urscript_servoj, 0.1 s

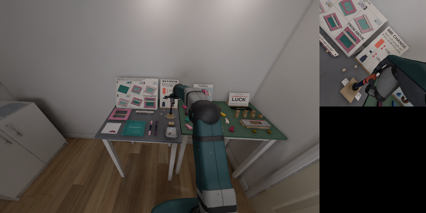R joints -2 38 72 32 1, 758 39 135, 2 1 -100, 100 2 2, 3, tips 18 33 106, 18 58 108, 6 44 63. Torso joints 520. Camera 26 169 666, 80 -3 -60, -4 -100 0
servoj([-0.0329, 0.6606, 1.2633, 0.5574, 0.0130])
rq_move(247)
set_thumb([0.018, 0.033, 0.106])
set_index([0.018, 0.058, 0.108])
set_middle([0.006, 0.044, 0.063])
set_torso([0.520])

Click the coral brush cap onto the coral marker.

servoj([-0.0327, 0.6675, 1.2632, 0.5566, 0.0126])
rq_move(255)
set_thumb([0.020, 0.045, 0.100])
set_index([0.021, 0.044, 0.100])
set_middle([0.006, 0.045, 0.063])
